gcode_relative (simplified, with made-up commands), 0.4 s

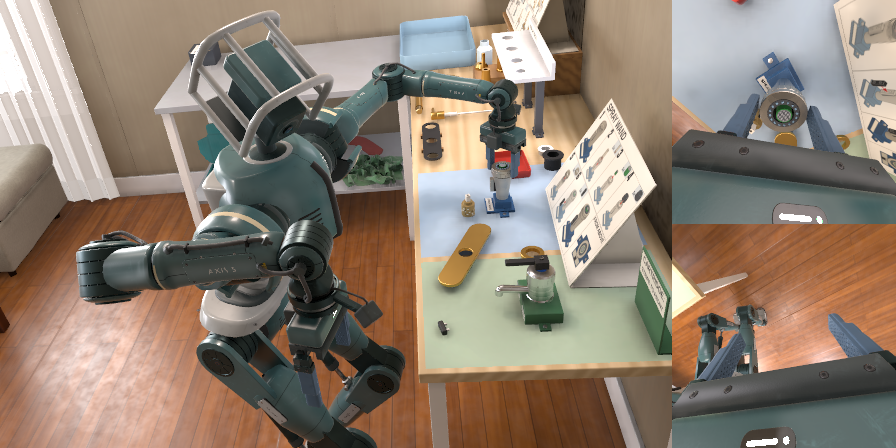R 317 -450 327, 0 0 -100, 0 -100 0, 110. L 426 495 119, 0 0 -100, 88 -48 0, 63. Base. Camera 645 -1052 1023, -35 75 -55, 93 34 -13

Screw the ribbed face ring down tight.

T2 G91 G1 X0.0 Y0.0 Z0.2 A0.0 B0.1 C45.5 S62.8
